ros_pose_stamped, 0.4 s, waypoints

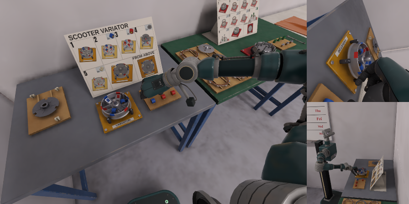R 504 -100 97, 51 10 -86, -15 99 2, 17, tips 15 24 124, 15 69 125, 6 43 74, -10 40 66, -21 39 59. Base. Camera 125 -23 555, 59 -15 -80, -25 -97 0
pose: {position: {x: 0.5042, y: -0.1002, z: 0.0969}, orientation: {x: -0.069, y: 0.961, z: 0.031, w: 0.265}}
gripper: {position: 0.0172}
thumb: {thumb_x: 0.0152, thumb_y: 0.0242, thumb_z: 0.1243}
index: {index_x: 0.0153, index_y: 0.0694, index_z: 0.1250}
middle: {middle_x: 0.0064, middle_y: 0.0433, middle_z: 0.0741}
ring: {ring_x: -0.0098, ring_y: 0.0400, ring_z: 0.0662}
little: {little_x: -0.0213, little_y: 0.0392, little_z: 0.0594}
base: {forward: 0.0000, left: 0.0000, turn_left: 0.000}

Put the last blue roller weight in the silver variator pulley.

pose: {position: {x: 0.5072, y: -0.1291, z: 0.0645}, orientation: {x: -0.112, y: 0.943, z: 0.036, w: 0.311}}
gripper: {position: 0.0173}
thumb: {thumb_x: 0.0153, thumb_y: 0.0240, thumb_z: 0.1243}
index: {index_x: 0.0152, index_y: 0.0696, index_z: 0.1250}
middle: {middle_x: 0.0064, middle_y: 0.0435, middle_z: 0.0734}
ring: {ring_x: -0.0099, ring_y: 0.0401, ring_z: 0.0662}
little: {little_x: -0.0211, little_y: 0.0391, little_z: 0.0592}
base: {forward: 0.0000, left: 0.0001, turn_left: 0.000}
